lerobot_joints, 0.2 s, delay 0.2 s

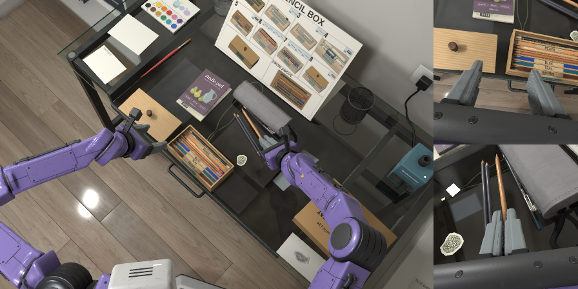R joints 116 15 26 86 86 -12 46, 656 -68 776, 53 55 -64, 72 -69 0, 7. L joints 120 77 57 126 62 54 13, 524 237 879, 57 -30 -76, -46 -89 1, 63. Torso joints 627. Base. Camera 98 -81 2058, 36 11 -93, 31 -95 1
{"right_j1.pos": 115.7, "right_j2.pos": 15.1, "right_j3.pos": 25.9, "right_j4.pos": 86.1, "right_j5.pos": 86.2, "right_j6.pos": -11.7, "right_j7.pos": 46.1, "right_grip.pos": 7, "left_j1.pos": 120.0, "left_j2.pos": 76.9, "left_j3.pos": 57.5, "left_j4.pos": 125.8, "left_j5.pos": 62.2, "left_j6.pos": 54.0, "left_j7.pos": 12.8, "left_grip.pos": 67, "t1.pos": 627.2, "forward.pos": 0.0, "left.pos": 0.0, "turn_left.pos": 0.0}

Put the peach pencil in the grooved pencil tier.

{"right_j1.pos": 126.4, "right_j2.pos": 9.9, "right_j3.pos": 24.8, "right_j4.pos": 96.3, "right_j5.pos": 81.2, "right_j6.pos": -14.0, "right_j7.pos": 55.4, "right_grip.pos": 0, "left_j1.pos": 120.0, "left_j2.pos": 76.9, "left_j3.pos": 57.5, "left_j4.pos": 125.8, "left_j5.pos": 62.3, "left_j6.pos": 54.0, "left_j7.pos": 12.7, "left_grip.pos": 67, "t1.pos": 627.1, "forward.pos": 0.1, "left.pos": 0.0, "turn_left.pos": 0.0}
